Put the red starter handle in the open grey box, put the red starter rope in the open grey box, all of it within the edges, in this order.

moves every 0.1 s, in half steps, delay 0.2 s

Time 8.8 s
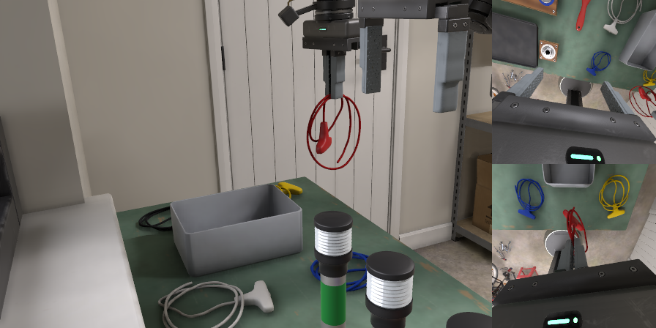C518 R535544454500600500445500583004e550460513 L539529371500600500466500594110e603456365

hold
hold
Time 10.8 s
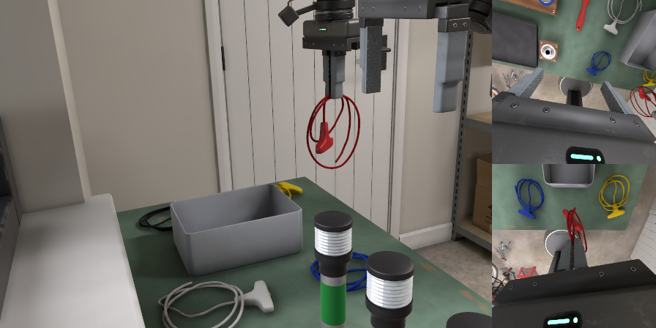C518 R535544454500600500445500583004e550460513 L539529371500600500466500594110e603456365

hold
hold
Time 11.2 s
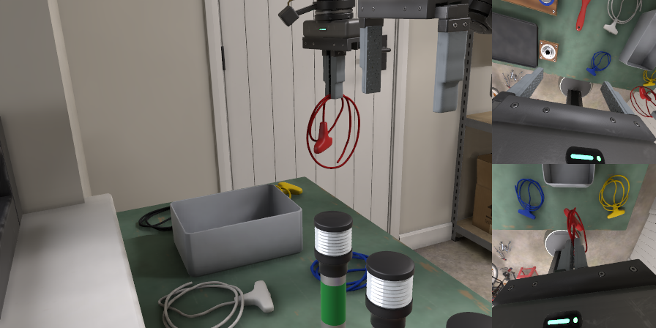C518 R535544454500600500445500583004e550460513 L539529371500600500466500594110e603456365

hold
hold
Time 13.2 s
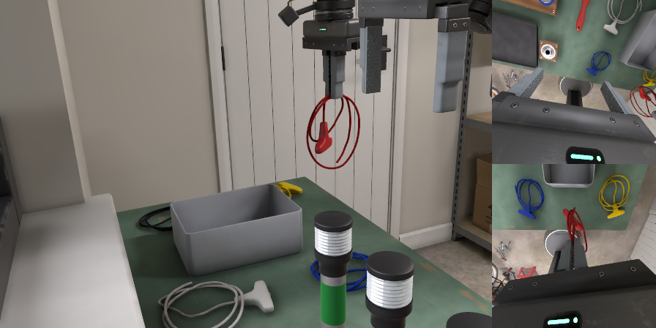C518 R535544454500600500445500583004e550460513 L539529371500600500466500594110e603456365

hold
hold
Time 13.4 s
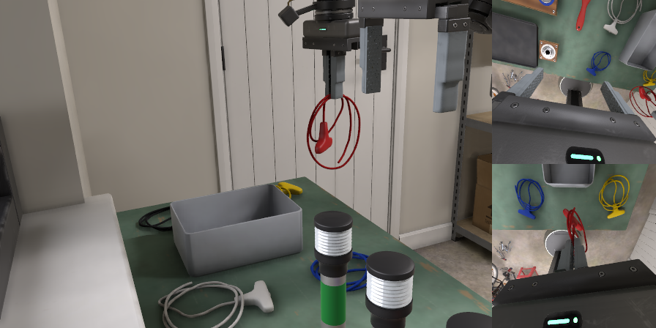C518 R535544454500600500445500583004e550460513 L539529371500600500466500594110e603456365

R477500490
R451500480500500503500
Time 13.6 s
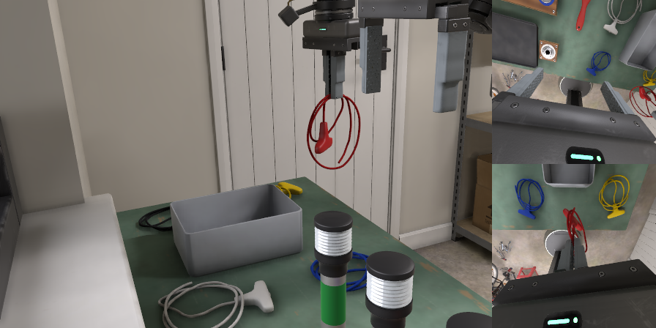C518 R535544454500600500445500583004e550460513 L539529371500600500466500594110e603456365

R425500470499500504500
R406500464496500507500
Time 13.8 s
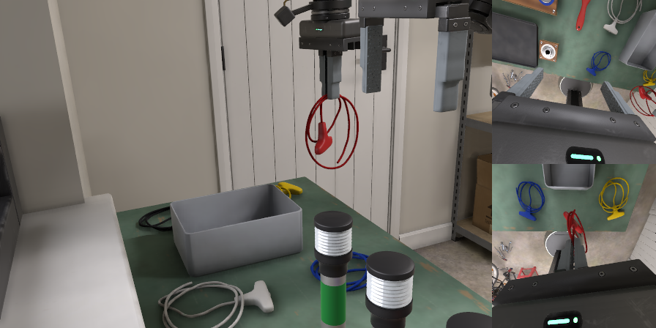C518 R532544453500600500445500583004e550460512 L540529371500600500466500594110e603456365

R397500459496500507500e501516431
R394500459498500509500e506520416
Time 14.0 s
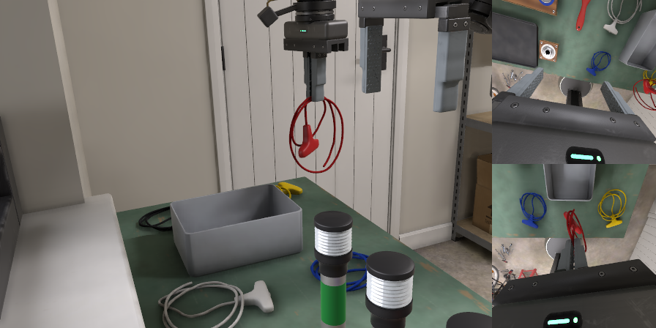C518 R524544449499600499445500583004e550461507 L539529371500600500466500594110e603456365

R396500460498500509500e506532406
R399504460496500507500e506548401
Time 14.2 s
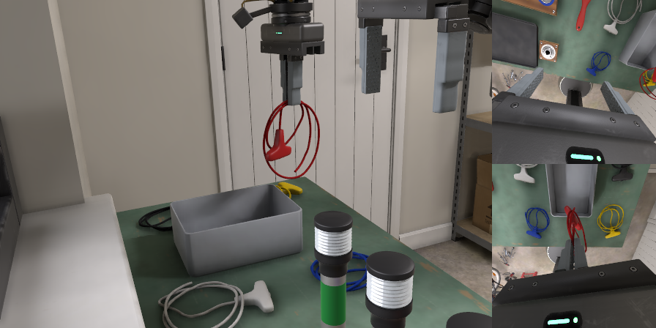C518 R513544445497600498445500584004e550463500 L539529371500600500466500594110e603456365

R409522464496500507500
R423544469
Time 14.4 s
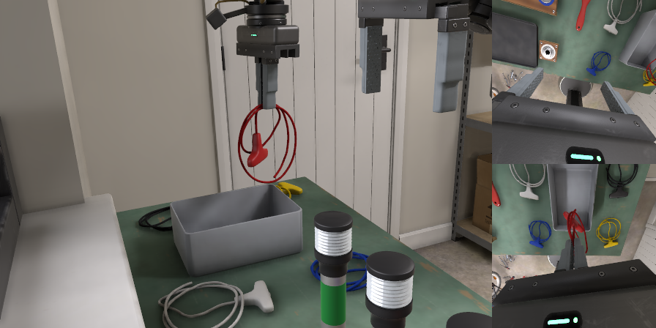C518 R503544440495600497445500584004e551467490 L539529371500600500466500594110e603456365

R451568480500500506500
R477582490
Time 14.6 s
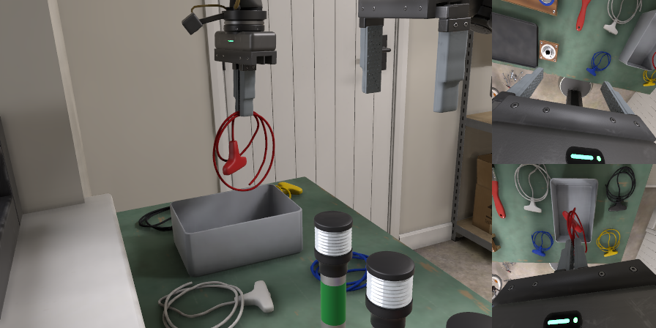C518 R494547436493600495445500584004e551473480 L539529371500600500466500594110e603456365

R491590498
R499590501499500501500
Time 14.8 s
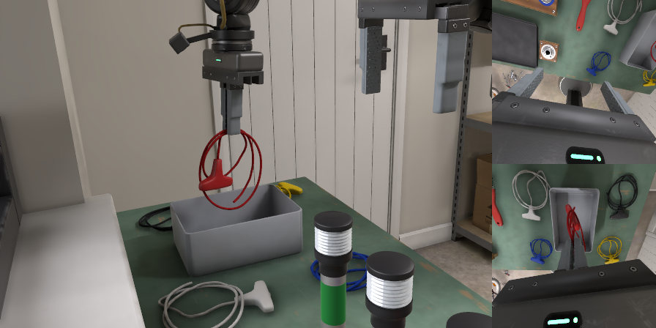C518 R490554434492600496445499583004e551482473 L539529370500600500466500594110e603456365

R501584499
R504578496
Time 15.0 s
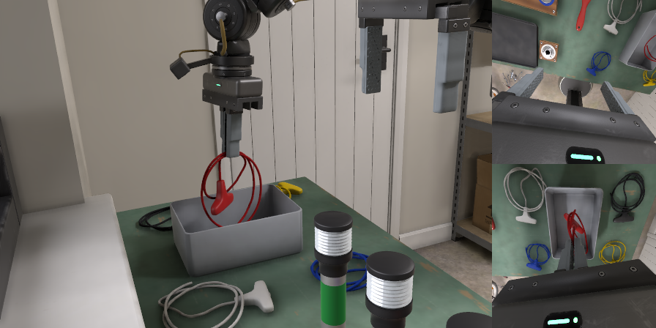C518 R489564434492600496445499584004e549487473 L539529371500600500466500594110e603456365

R507568493
R508556491
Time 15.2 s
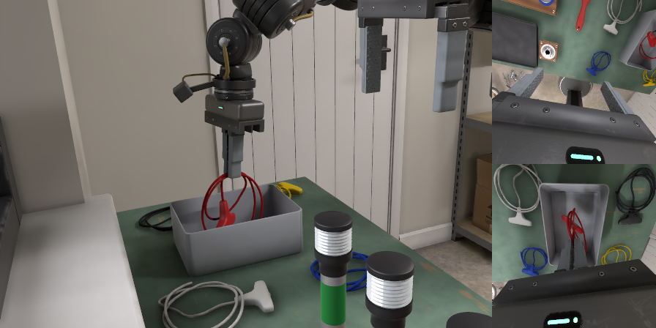C518 R489573434491600495445499583004e547492475 L539529371500600500466500594110e603456365

R511550488
R512550487
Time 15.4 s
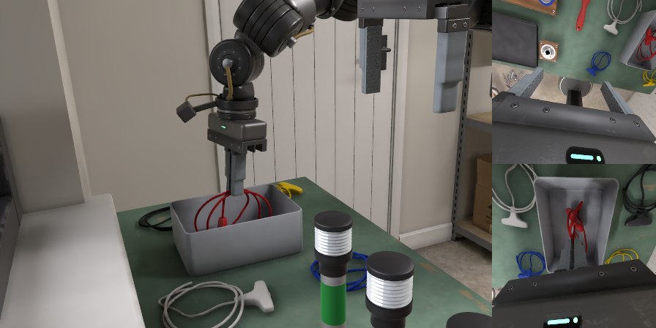C518 R490580433491600495445499583004e546497475 L539529371500600500466500594110e603456365

R511550485
R509550487
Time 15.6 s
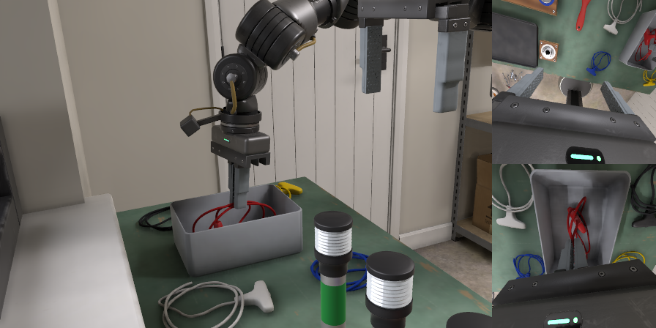C518 R491585432491600495445499583004e546500474 L539529371500600500466500594110e603456365

R511544488e504542487
R508536491e505538488
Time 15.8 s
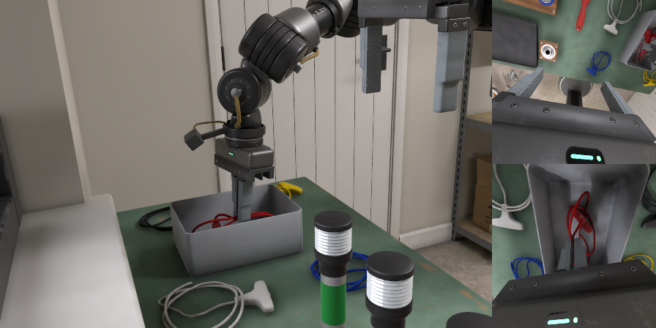C518 R492590430491600495445499583004e546504473 L539529371500600500466500594110e603456365

R505522494e505520491
R503508497
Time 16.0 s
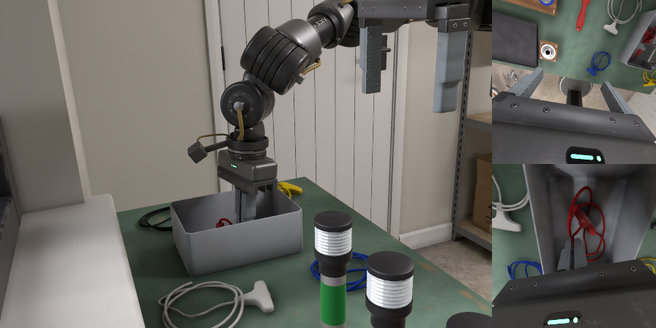C518 R493595429491599495445499583004e547508472 L539529371500600500466500594110e603456365

hold
hold
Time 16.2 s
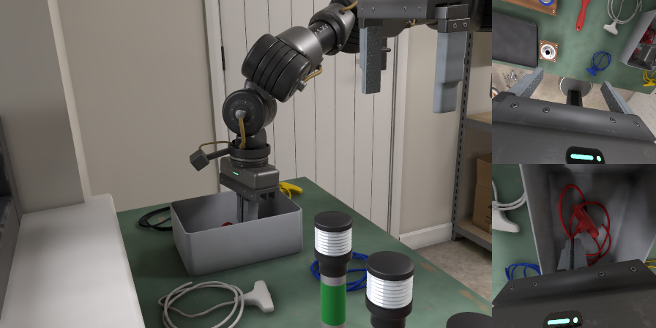C518 R494597429491599495445499583004e547511471 L539529371500600500466500594110e603456365

hold
R499500501500500500524
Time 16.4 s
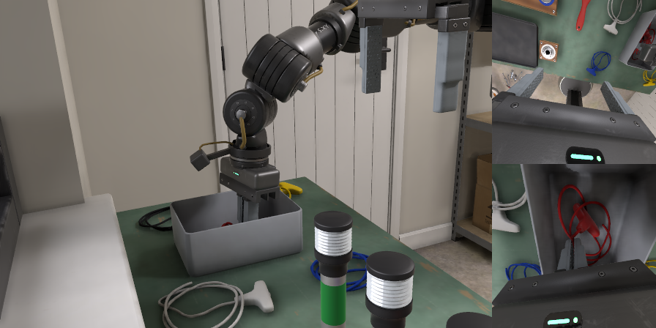C518 R494597429491599495445499583004e547511471 L539529371500600500466500594110e603456365

hold
R501500501
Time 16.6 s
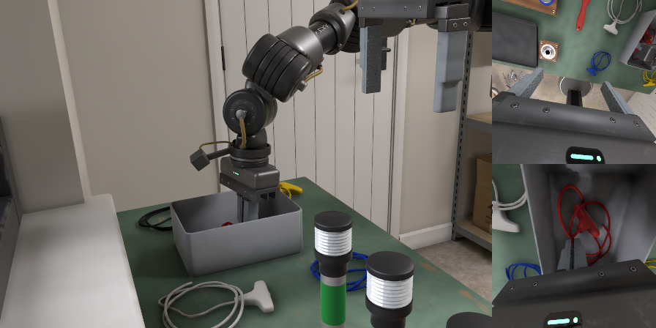C518 R494597429491599495445499583004e547511471 L539529371500600500466500594110e603456365

hold
R500490500
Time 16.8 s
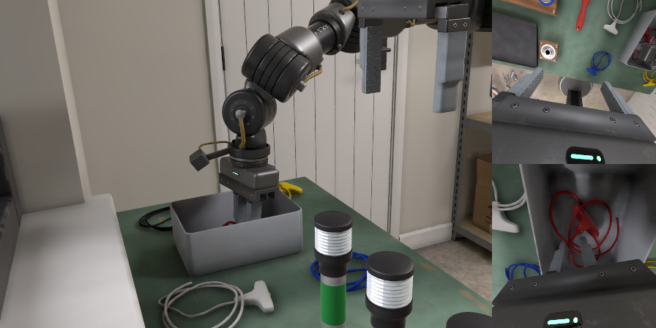C518 R493597429491599495445499583028e547511471 L539529371500600500466500594110e603456365

R500470500
R501444499
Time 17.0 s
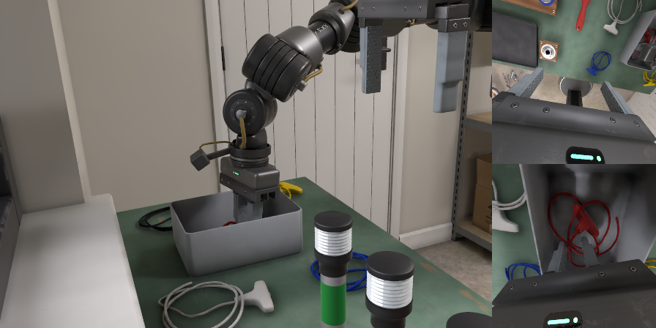C518 R494597429491599495445499583028e547511471 L539529371500600500466500594110e603456365

R500420500
R506406503
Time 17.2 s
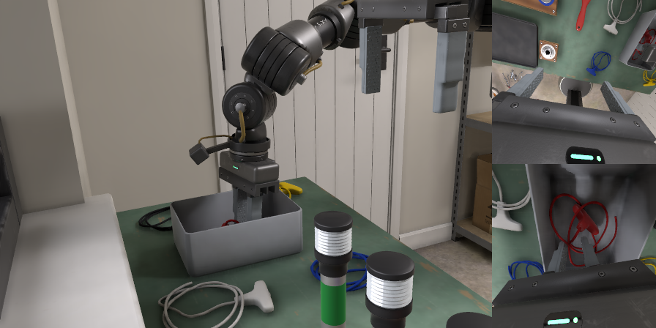C518 R494593429491599495445499583028e547509471 L539529371500600500466500594110e603456365

R515402508
R526408516
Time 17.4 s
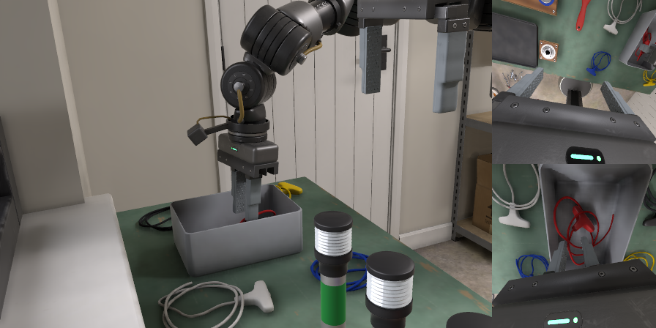C518 R494584429491599495445499583028e547503472 L539529371500600500466500594110e603456365

R535414521
R534428522e498434550
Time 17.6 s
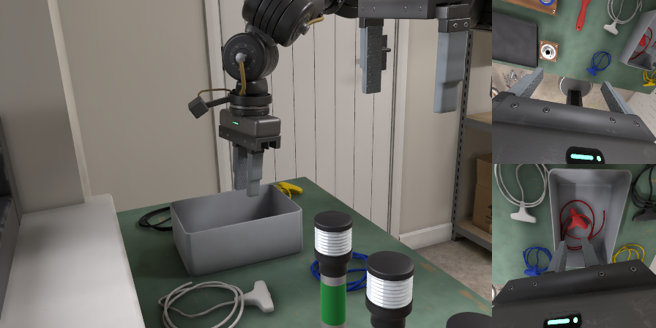C518 R496574430491599495445499583028e546496475 L539529371500600500466500594110e603456365

R528448517
R520470510
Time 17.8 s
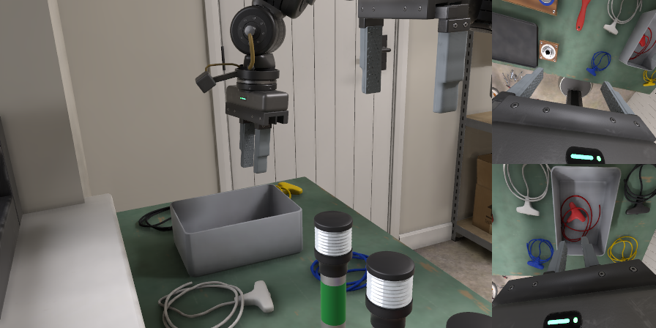C518 R499565432491599495445499583028e545488481 L539529371500600500466500594110e603456365

R510486504
hold
